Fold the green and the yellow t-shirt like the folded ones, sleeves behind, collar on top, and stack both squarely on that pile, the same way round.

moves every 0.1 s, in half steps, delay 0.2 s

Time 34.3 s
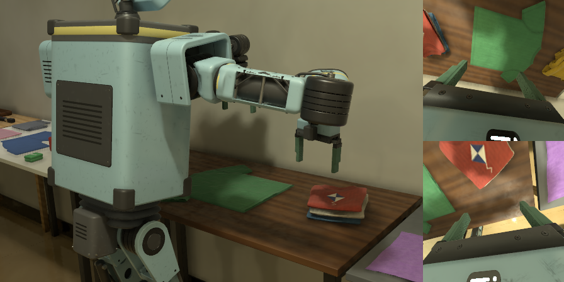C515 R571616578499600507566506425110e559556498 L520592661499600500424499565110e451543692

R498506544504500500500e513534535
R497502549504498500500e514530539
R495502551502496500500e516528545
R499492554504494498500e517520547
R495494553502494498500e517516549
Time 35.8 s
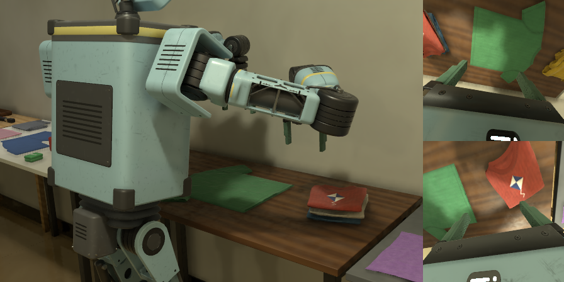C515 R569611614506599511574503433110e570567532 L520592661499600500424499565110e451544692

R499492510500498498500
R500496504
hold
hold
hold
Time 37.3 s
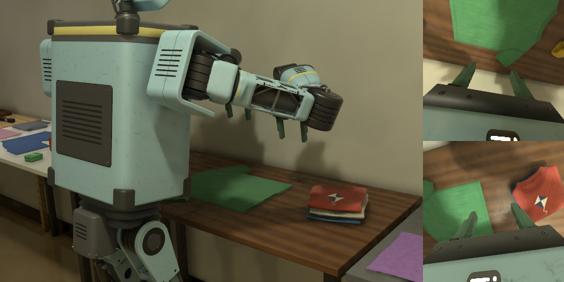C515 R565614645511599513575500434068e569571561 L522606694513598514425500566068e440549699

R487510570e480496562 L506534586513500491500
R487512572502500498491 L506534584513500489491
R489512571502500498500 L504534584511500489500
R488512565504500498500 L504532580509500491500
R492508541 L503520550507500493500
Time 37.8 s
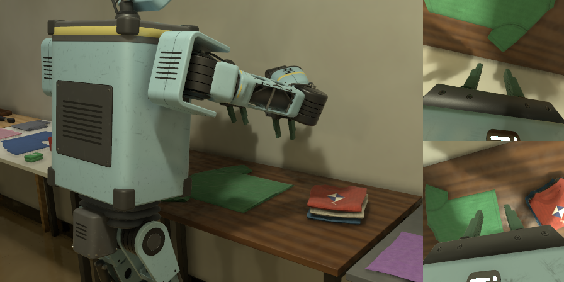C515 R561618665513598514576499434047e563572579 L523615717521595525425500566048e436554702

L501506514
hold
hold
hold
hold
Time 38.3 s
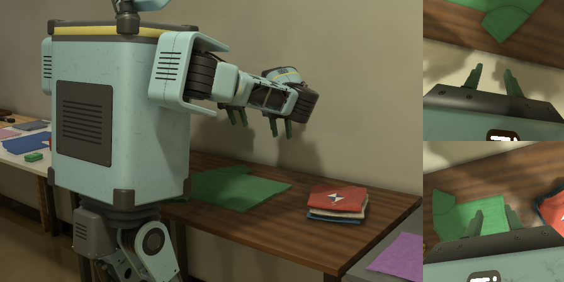C515 R560619672514598516575500434047e559572587 L524619725525593528425500566048e434556702

R500508500 L500510500498500502500
R498526498498500502500e500538504 L500528498e503520512
R498548498496500502500e505574508 L498548496496500502500e501540526
R498564496496500502500e509594507 L496564498e499556536
R500550502e509588505 L502548504e497552532
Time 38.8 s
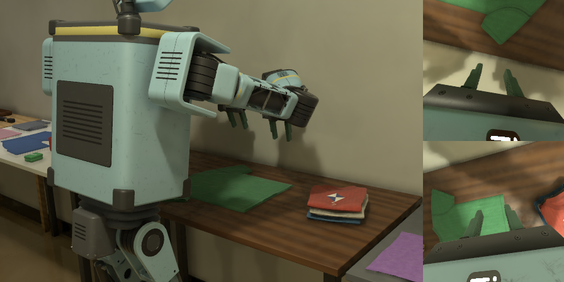C515 R560623671513598515576500434047e558574587 L523624725524593527425500566048e435558702

R500542500e507580505 L500542500e499550528
R500538500e507572507 L500536498e499546526
R502534502e507566507 L502532500e500546522
R502534500e503566508 L500534502e500546520
R502530502e503562508 L500530502e498544518
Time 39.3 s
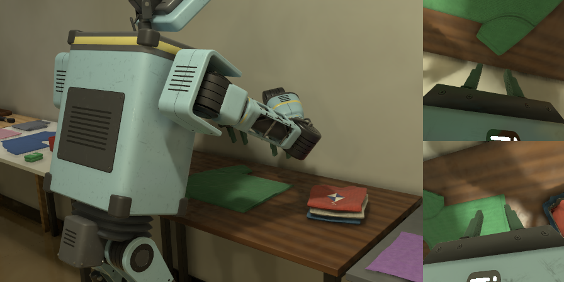C515 R560638671513598514576500434047e560598589 L523638725524593526425500566048e434573710

R500532502502500498500e501562508 L502530502502500500500e500546516
R500534502e499564506 L500532502502500500500e499546514
R500532502e495564509 L500530502502500498500e497544512
R502524502502500500500e493560511 L502522502e497540512
R502512502e493548511 L502512502e501528508
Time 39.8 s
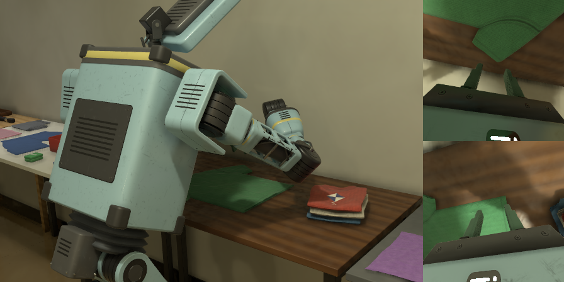C515 R560647671513598515575499434047e561616591 L523647725524593527425500566048e434586715

R502500502502500498500e493524509 L502500502
R500496502 L500496500502500500500
hold
hold
hold
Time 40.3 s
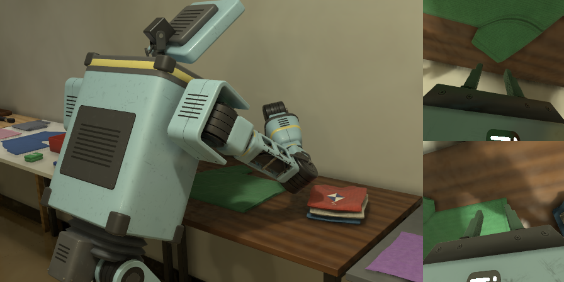C515 R560648672514598516576500435047e559625593 L524648725525593529425500566048e434591717

R502520500494500505500e504496500 L504520502493508507500
R504536502491500507500e508490499 L506536501487514513500
R506540501491500509500e504492502 L508542501487516515500
R504536502493500509500 L506538501488518517500
R502534502493500509500 L504536500488518517500
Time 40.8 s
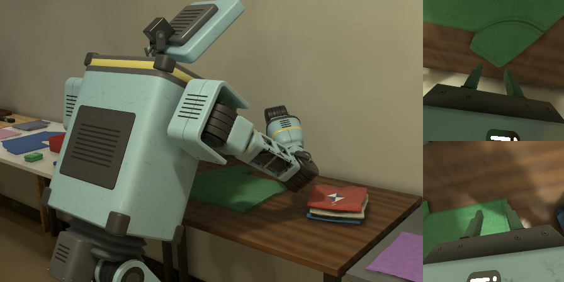C515 R561654672511599512576499434047e560624593 L524653726520596521429499571048e436592716

R502532502491500507500 L504532502487516515500
R502526502491500507500 L502528502487516515500
R502522500491502507500 L502524502487516515500
R500520500 L502520500493510511500
R500518500498500502500 L500518500
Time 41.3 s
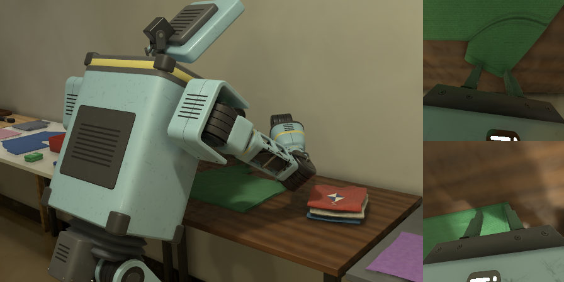C515 R562662672504600504575500434047e558624595 L525662726508599507442499581048e445595711

R500516500 L498516500
R500518500 L500516500
R500522500 L500520500
R500526500 L500522500
hold
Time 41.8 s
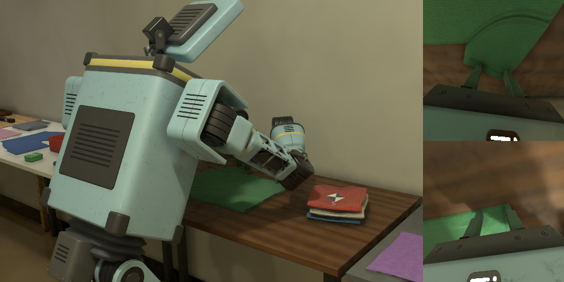C515 R562664672502600502575500434047e557624597 L526664726505600505444499583047e449596708

hold
R500520500 L498518500
R500514500 L498512500
R500512500
hold
hold
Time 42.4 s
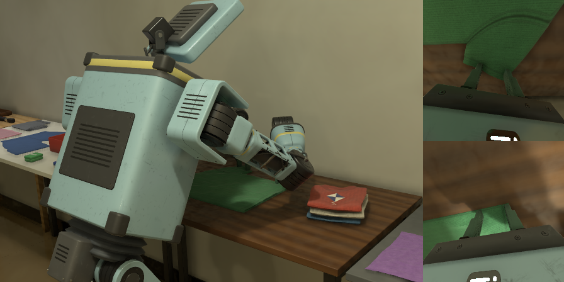C515 R562664672502600502575499434047e557625597 L526664726505600505444499583048e449596709

R498512500500500500490 L500512500500500500490
R496512502500500500490 L500512500500500502490
R494512505500500502490 L500512498500500502490
R496512502500500502490 L500512500500500500490
R494512505 L500512498
R494512505500500500490 L498512500500498502490
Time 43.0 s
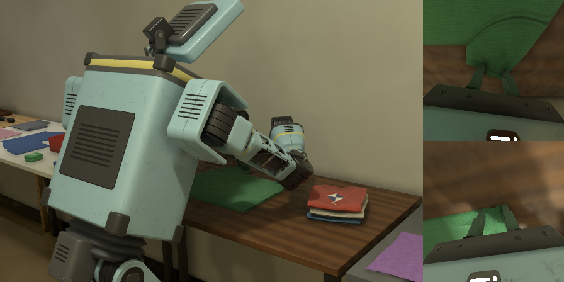C515 R561664673502600502575500434037e557625597 L526664726505600505445499583037e449596708

R494512505500500500490 L500512500500498502490
R496512502500500500491 L500512500500500500490
R494512505
R494512505500500502496 L498512502500500502497
R494512505 L498512500
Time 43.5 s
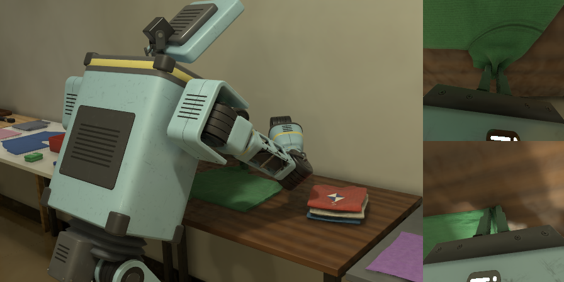C515 R560664674502600502575499434011e556625598 L526664725505600504445499583010e449596708

R496512504 L500512500
R494512505500500500500 L500512500
R494512505 L500512498
hold
hold
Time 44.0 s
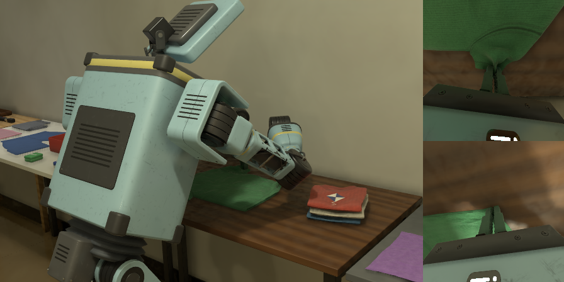C515 R559664675502600502575500434006e556624599 L526664725504600504445499583006e450596708

hold
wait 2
R498502498504500498500 L498492496504496496500
R496494496507500493500 L493472493507492491500
R495486494511500493495 L489456491509492491500
R493480495511500493500 L489454487509492491500
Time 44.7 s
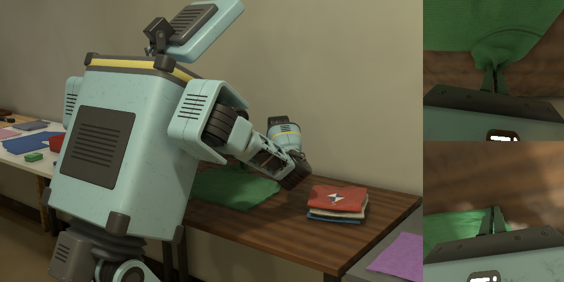C515 R559663675504600503575500434005e556625599 L526663724506600507443498582006e449596709

R495480492509500491500 L487460485509492491500
R493484493509500491500 L484468483507492491500
R491486491511500491500 L482470480507490489500
R491486489511500491500 L477470474507490489500
R491486487511500491500 L471470469509490489500
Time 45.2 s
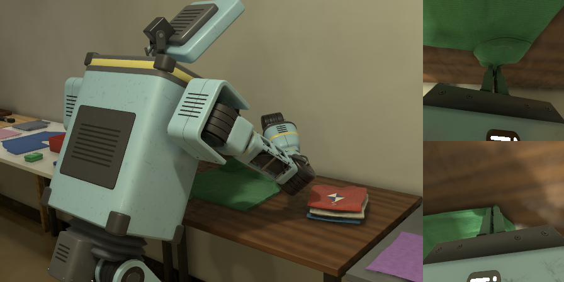C515 R557659673512598513575500434004e557627593 L523652720514598516437497577006e439591715

R487486485511500491500 L468474465509490487500
R486488481511500489500 L466478461507488487500
R486490481513500489500e509508473 L464480459507488489500
R486494481513500491500e507508473 L466484459509490489500
R486496483511500491500e503510474 L466492461509490487500
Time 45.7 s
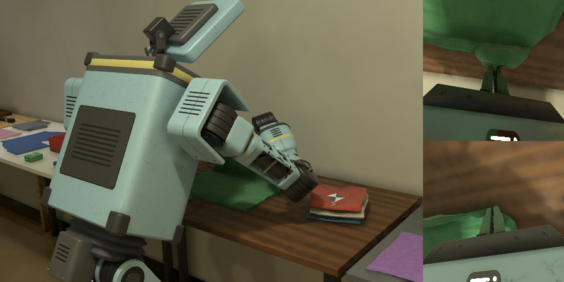C515 R553655669521595524575500434004e559630587 L514644711524594525429499570006e429589719

R487500485511500491500 L466500463507490487500
R487504485509500491500 L468510465505492489500
R486506483509500491500 L468518463505492489500
R486508483511500491500 L468524463507492489500
R486508483511500491500 L468528465507492489500
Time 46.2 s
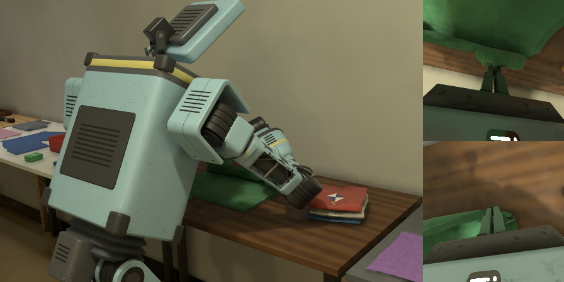C515 R550654665530589534575500434004e559632580 L505644701531588535423503564006e422591720

R486510483511500491500 L469530467505492489500
R489510487511500491500 L473530470505492489500
R489510487509500491500 L477528474507492489500
R493510489507500493500 L482526478505494491500
R491510489506500495500 L484526479503496494500
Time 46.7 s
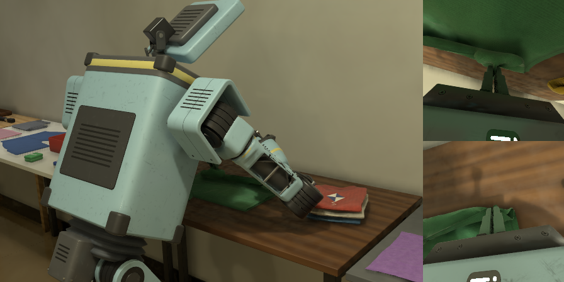C515 R546657660537582543575500434004e559636573 L497651692538582542419507558006e419598719

R493510491506500497500 L487524485503498494500
R493512493504500498500 L487524487503498494500
R493512493504500496500 L491524489504496496500
R495510492504500496500 L493524491504498496500
R497508494 L495516494
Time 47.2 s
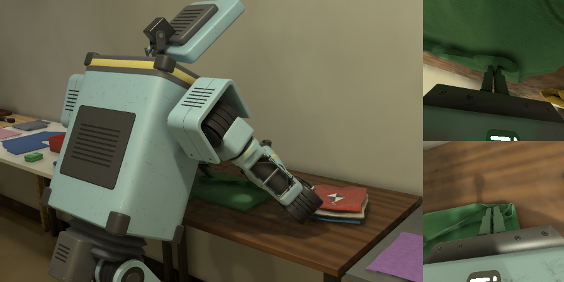C515 R544659658541579547575500434004e557638568 L493658687541578547417511555006e418605718

hold
hold
R500500500500500500500
R502498502 L502496502
R507488507 L513476515498502502500
R511478513 L525454528499504506500
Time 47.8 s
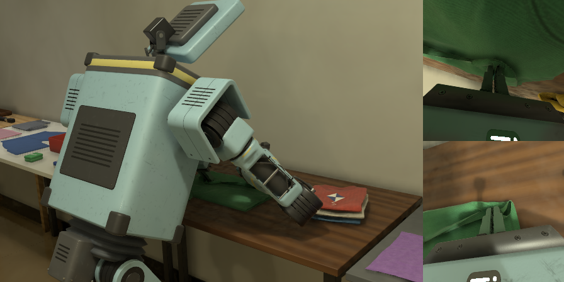C515 R544660657542577548575500434004e557639566 L493660686542577548417511555006e418608716

R514474517e512486519 L530448535499506508500
R516478517e512484519 L530454535499506508500
R516484519 L532462535499506508500
R518488520 L532472535499506506500
R520494522502500498500 L534484539500506504500
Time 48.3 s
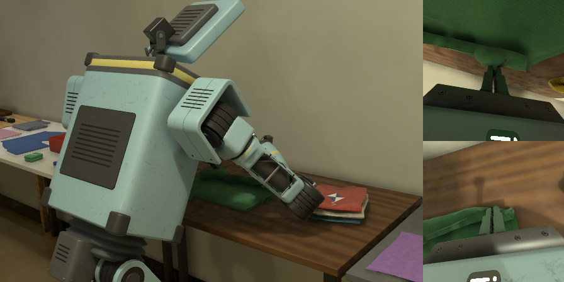C515 R547655661542577548575500434004e559636570 L499649694540580545419507558006e420599719

R523500526 L536490543502506504500
R523502528504500498500 L536494541502506504500
R523504528 L536496539502506504500
R520504522502500498500 L529496533504506504500
R513504515504500498500 L520496522504506502500
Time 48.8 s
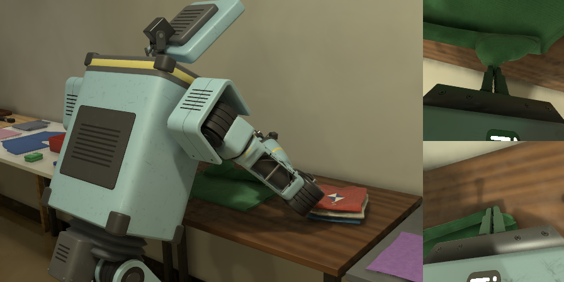C515 R553654667543576549575500434004e560635573 L509646705538581544422503563006e422594720

R503502506506500495500 L505502508504504498500
R495504494506500495500 L493506493506502495500
R491502489507500493500 L484512483508500495500
R491502487507500493500 L480514478507500493500
R489502487508500495500 L477516474507500493500
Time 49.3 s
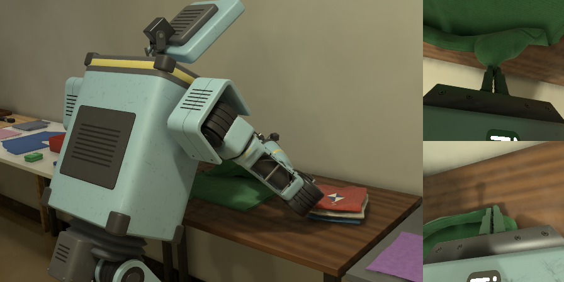C515 R554655669546572552575500434004e559635573 L511646707541579546425500566006e423593720

R487502485506500495500 L477520474507500493500
R487504485506500495500e501504486 L477522474505498493500
R489506487506500495500e501502486 L477524474503496494500
R491510487506500495500 L477528474501496494500
R489512485504500496500 L477530472501496494500
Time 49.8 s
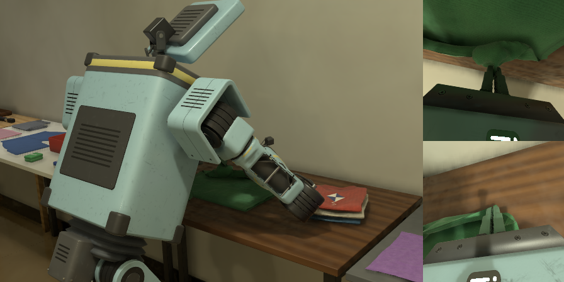C515 R551656665549566556575500434004e558637569 L505651701545573551424501565005e421598719

R487512485504500496500 L475534470501494494500e501522494
R489512487504500498500 L477534472501496494500e520488500
R495508490504500498500 L486522483502498496500e520476504
Le508486503
hold
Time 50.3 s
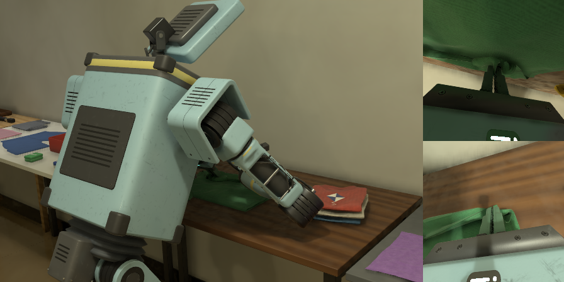C515 R548659662551562559575500434004e557639564 L499659693547570554422505563006e422602718

hold
R500504496498500500510 L498502500498500500504
R501506492500500500516 L496504500500500500514e502492502
R499506490500500500500 L494504499e506490501
R497504486500500500511 L494502497500500500511e506490501
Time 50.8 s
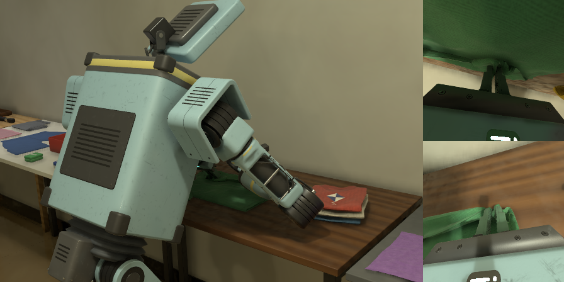C515 R548659661552562559575500434019e557639563 L499660693548570554422505562015e423601718

R494502482496500502500 L489500493498502504500
R494500476494500505509 L485498487497506510510
R489498473493500507500 L482496484497506512500
R487498471491500507500 L480496478495504511500
R483496470483494510500 L478494476487498509500
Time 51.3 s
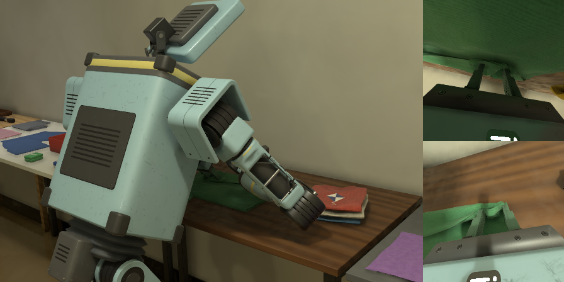C515 R547660656550565557575500434039e557639560 L496660691546572552424502564040e423598719

R481494470475488510500 L478492476479490510500
R479488470473486511500e517480512 L478490476477486510500
R479484466471486511500 L477486474475486510500
R476482464469486513500 L475482472475486510500
R472480464471486513500 L475480472475484510500
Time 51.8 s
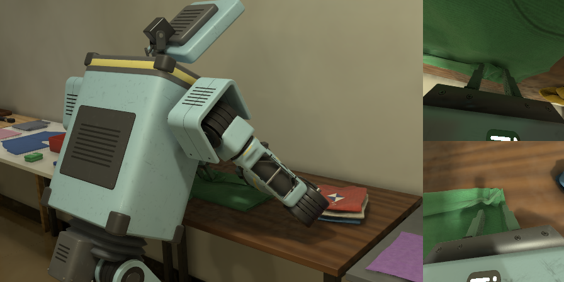C515 R542658648539579547581495441039e560637560 L490657684536583542419505559040e422596719

R470476465471486511500 L473478470475484510500
R473474466473486511500e513480533 L475478470477486510500
R482484478483492508500e514482523 L484486481487492507500
R495496492492498503500
hold
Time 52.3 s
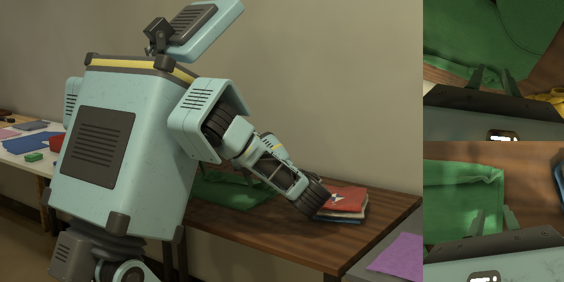C515 R535652639525592529588490454039e563633566 L483652677523594526412509546040e420594720

hold
R500500500
hold
R500494500 L500496500
R500482500502500500500e486498497 L500484502500500498500e492494497
R500466502e477488494 L502466502e487484493
R500452502502500498500e476474496 L502452502e487470491
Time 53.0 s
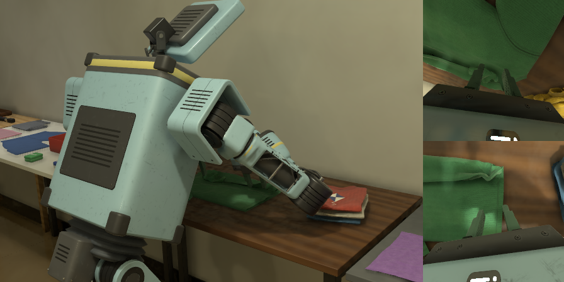C515 R534651638524593527588490454039e564632568 L483651677522594526411509546040e420594720

R502442502e478468500 L502444500502500500500e489460491
R502450502e482462496 L500450500e489458489
R500454502e483458492 L500454500e487454489
R500456500e483458490 L500456500500500498500e487452487
R500458500502500500500e485456487 L500456500e485452487
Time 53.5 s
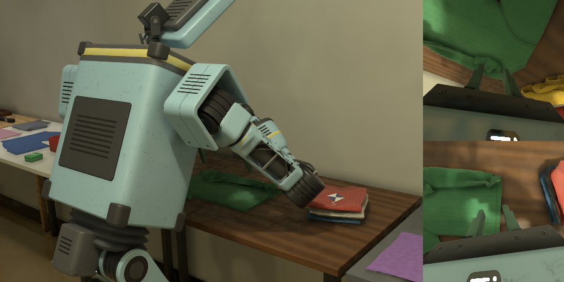C515 R535638639525592529588490454039e558625567 L483639677523593527412509546040e418585718

R500460500e485458485 L500460500500500500500e487454485
R500462498e481458486 L500462500e486456483
R498466498e477460486 L500466498e484458479
R498476498498500500500e474462480 L498476498498500500500e482462478
R496492498496500502500e474474480 L498492496496500502500e482474478
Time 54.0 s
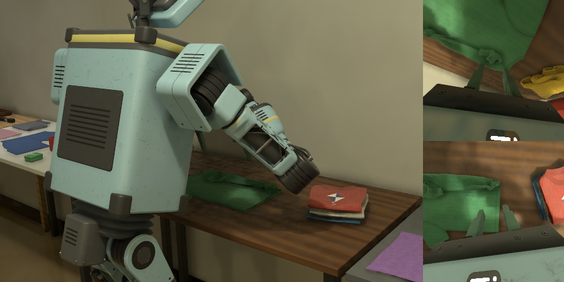C515 R535626639526592529588490454039e553613564 L483627677524593527412509546040e414572714

R498506496e481494486 L498504498e491494487
L498508498498500502500
hold
L502492502
R500496502500500500500
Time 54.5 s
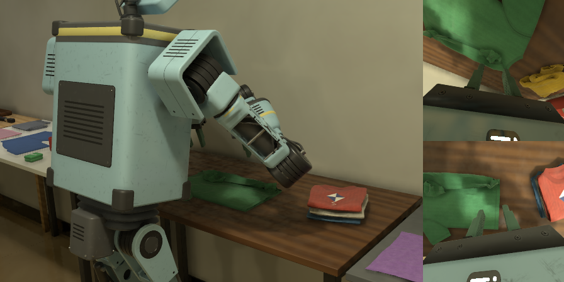C515 R534625638524593527589490454039e548609560 L483625676522594525411509545040e410568710

R502502504498496500500 L504502504498496500500
R509510513494484501500e522478502 L511510513494484499500
R516518519490474499500e532466503 L516518523492474499500
R520522520488470499500e525472506 L519520526490470499500
R518522518488470499500e515482507 L518522524490470497500
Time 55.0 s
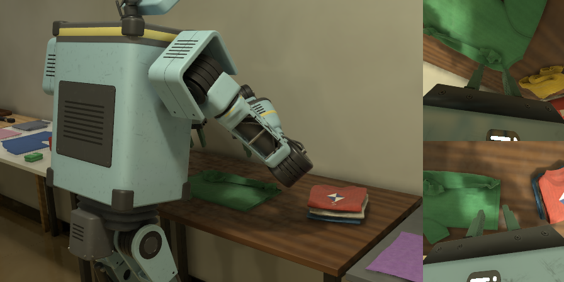C515 R535626639523594527591490459039e550607561 L484626678521595524409510540040e411568710

R516522519488470499500 L518522524490470497500
R516522519490470499500 L518520524490470499500
R516522519490470499500 L516522521490472499500
R516522517488470499500 L516524521490472499500
R514522517488470499500 L516522521490470499500
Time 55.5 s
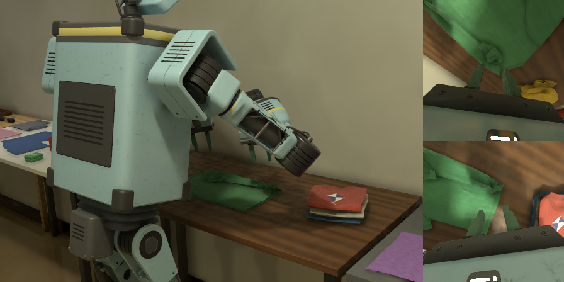C515 R540632644517596522598486488039e554601563 L489632685516597520402513512040e412572709

R513524515488470499500 L514522519488470499500
R513524515490472499500 L514522517490470497500
R511524513490470501500 L514524517490470499500
R511524513490468503500 L511524515490470501500
R511524513490468503500 L511524515492468503497
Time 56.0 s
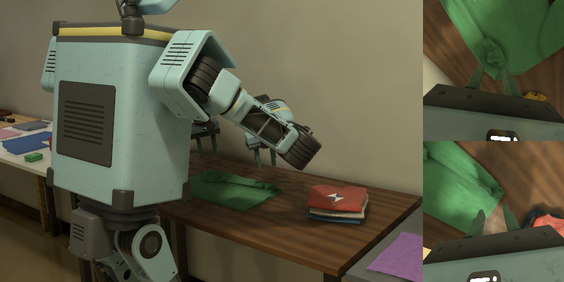C515 R544639649512598515597485517039e556598567 L493639690512598514403514483040e414576707

R511524513492468503500 L511524515492468503500
R511524511492468503500 L509524513492468503500
R511524509492468503500 L509524513492468503500
R509524509492470503500 L509526513490468503500
R509526509492470505500 L509526513490468505500
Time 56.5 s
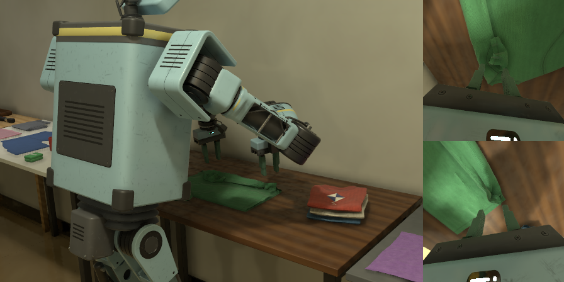C515 R547646652506599509588491547039e556596572 L495646694506599509412510454037e418581704

R509526509492468505500 L509526511492468505500
R509524507492468503500 L509526509492468503500
R507520507492472503500 L507522507492474503500
R502512504 L502510504496486500500
R500502502500496500500
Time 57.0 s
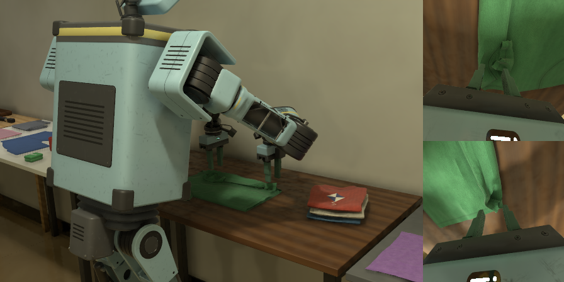C515 R549653654500600502571498571039e555594577 L498653697501600502430502429037e422585701

hold
hold
R498512498 L500512502
R494524497 L500524502
R490526497 L498528500
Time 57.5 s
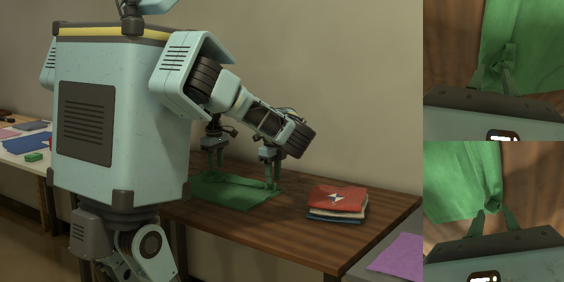C515 R550654655499600500566500575039e554594578 L498654697500600500434500425037e423585700

R490520499 L498522500
R494516499 L500516500
R496512496500500500492 L500512502500500500492
L500506500
R498502498500500500485 L500502498500500500490
